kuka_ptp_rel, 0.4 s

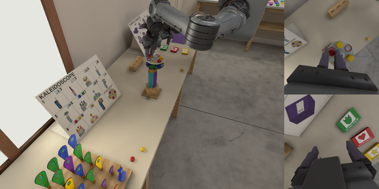R joints 9 11 -20 108 17 -107 38, 479 -204 93, 16 -10 -98, -56 -83 -1, 94. L joints 115 77 -110 127 -70 6 -87, 419 305 278, 22 -26 -94, -76 -65 0, 20. Torso joints 468. Base. Camera 106 1159 778, 29 -68 -67, -92 -38 -1

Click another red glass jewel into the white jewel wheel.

L: PTP_REL {A1 -0.34, A2 -0.08, A3 -0.16, A4 0.17, A5 0.38, A6 -0.41, A7 0.14}
L: GRIP(0.5)
